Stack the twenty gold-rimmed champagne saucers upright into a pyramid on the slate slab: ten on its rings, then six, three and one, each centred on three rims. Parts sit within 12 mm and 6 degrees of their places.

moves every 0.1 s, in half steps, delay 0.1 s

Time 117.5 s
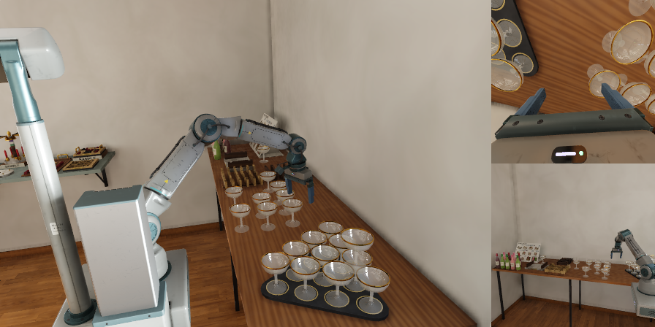C518 R548635552509599506441500581110e463552519

R476536595495482507500
R482540572495488505500
R488536547498492502500
R494528523
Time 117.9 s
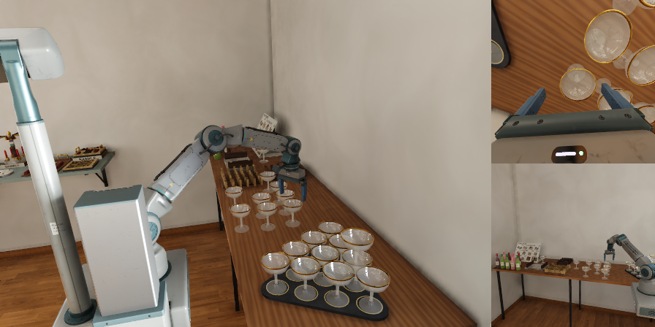C518 R543644571503600503432500573110e466566529

R497516508
hold
R500500500
hold
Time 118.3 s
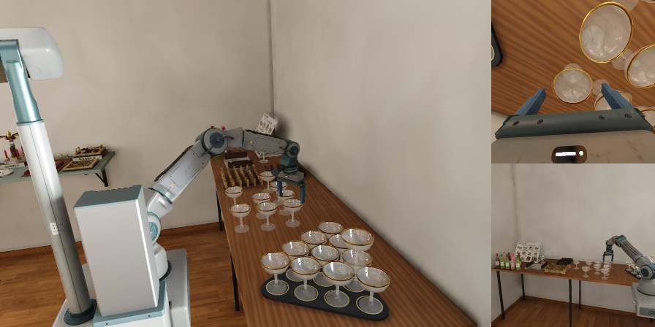C518 R543646572503600503431500573110e466566529

hold
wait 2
R500502500
hold
hold
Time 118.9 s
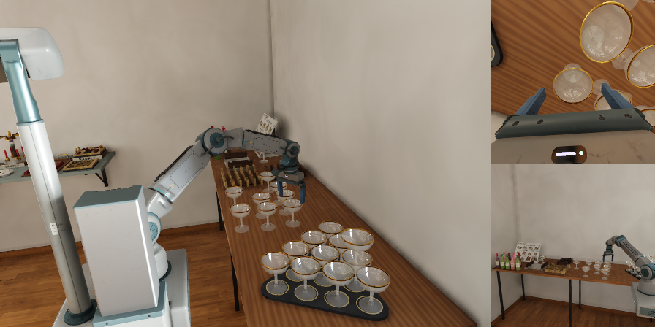C518 R543646572503600503432500573110e466567529

hold
R502514502
R503530505
R503540505
R501538504
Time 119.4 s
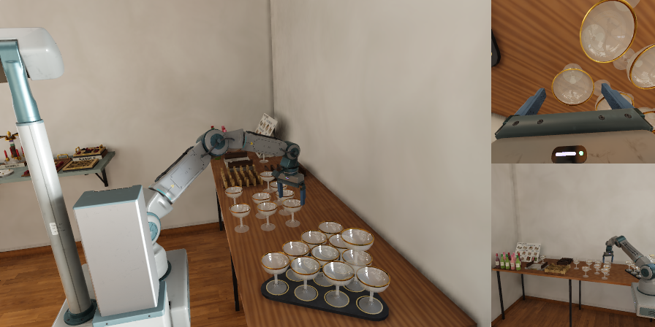C518 R543649572503600503431500573110e467568530

R500528502
R500516500500500502474
hold
hold
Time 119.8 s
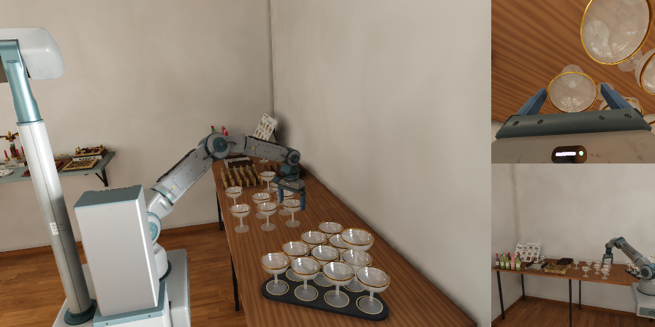C518 R544655573503600503432500573088e468572531

R500498500500500498493
hold
hold
R500490498500500500504
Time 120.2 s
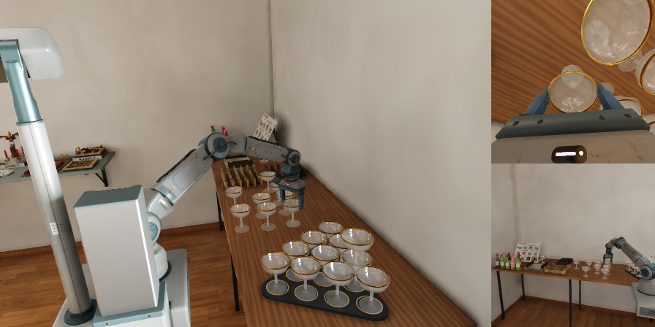C518 R544655573503600503432500573088e468571531

R501476492
R505456481
R510438463500498500500
R514432439
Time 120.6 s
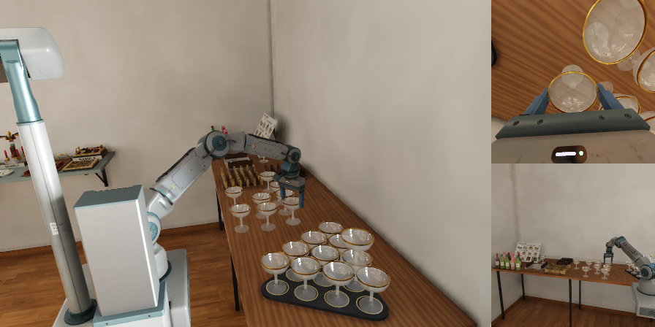C518 R544649570503600503431500573088e467566528

R519434418500496500500
R523438407500494500500e499452457
R524440405500494500500
R524442405500494500500
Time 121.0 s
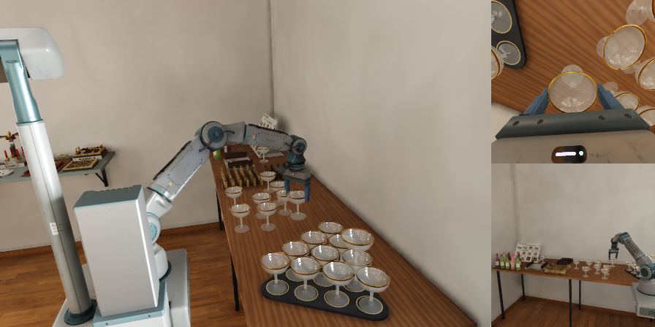C518 R549636553503600504429500570088e467556519

R524442403500494500500
R524444403500494500500
R524446401498494500500
R526454399498494500500
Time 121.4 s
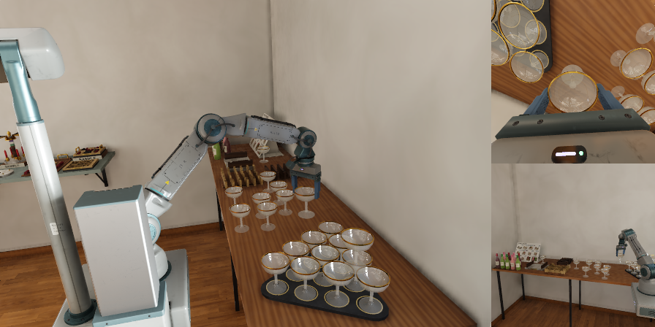C518 R553624532503600504426499567088e468549509

R527466395500494500500
R527474393500492500500
R526478391500492500500
R528480391500494500500
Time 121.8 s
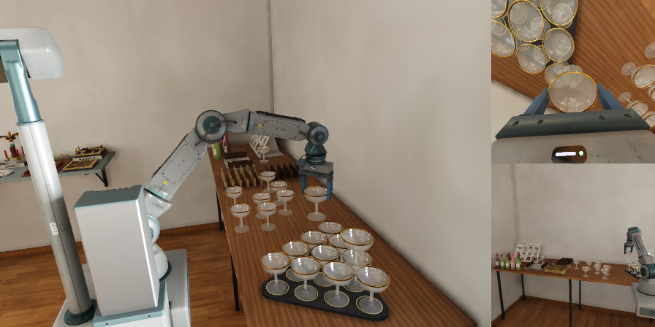C518 R558618513502600504423499564088e470546501

R528482391500494500500
R526484391498494500500
R525486395498494500500
R523498410500496500500e524512465
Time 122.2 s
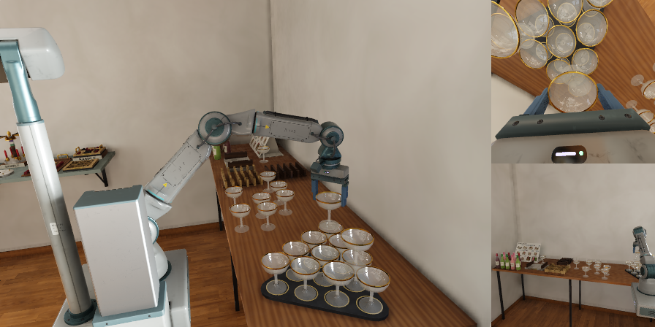C518 R564614490502600504420500560088e475546490

R517510430e520514475
R511516457
R505512479
R501506492
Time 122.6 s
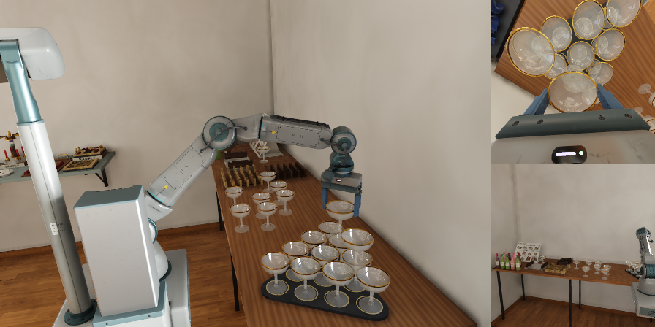C518 R568615475502600504419499559088e480549484

hold
R500500500500498500500
hold
hold
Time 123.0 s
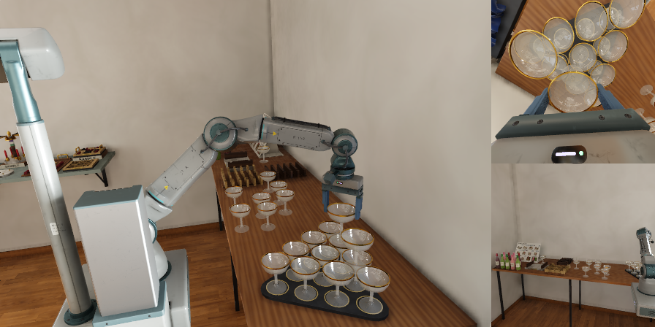C518 R568616474502600504419499558088e480549484

hold
R498508500
R500518498
R500530498
